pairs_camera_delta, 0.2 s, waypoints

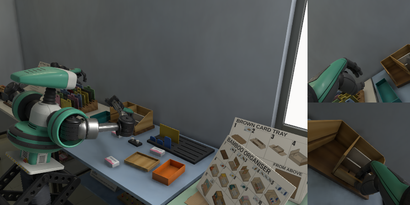R -185 136 1929, 5 93 37, 72 -29 62, 1, tips 15 38 124, 23 53 126, 7 54 125, -10 43 56, -22 41 51. L -491 -143 1911, 31 70 64, -59 67 -45, 19, tips 15 -30 125, 23 -63 126, 7 -64 125, -10 -41 65, -22 -39 60. Base. Camera 1605, 1 -94 -33

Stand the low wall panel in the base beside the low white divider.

R: position x=-1 y=+2 z=+0 rotation rx=+0.0 ry=+0.2 rz=+0.0 grip=-1 thumb thumb_x=+1 thumb_y=+13 thumb_z=-5 index index_x=-2 index_y=-8 index_z=-3 middle middle_x=-1 middle_y=-6 middle_z=-3 ring ring_x=+0 ring_y=+0 ring_z=+0 little little_x=+0 little_y=+0 little_z=+0 | L: position x=+0 y=+0 z=+0 grip=+1 thumb thumb_x=+0 thumb_y=+0 thumb_z=+0 index index_x=+0 index_y=+0 index_z=-1 middle middle_x=+0 middle_y=+0 middle_z=+0 ring ring_x=+0 ring_y=+0 ring_z=+0 little little_x=+0 little_y=+0 little_z=+0
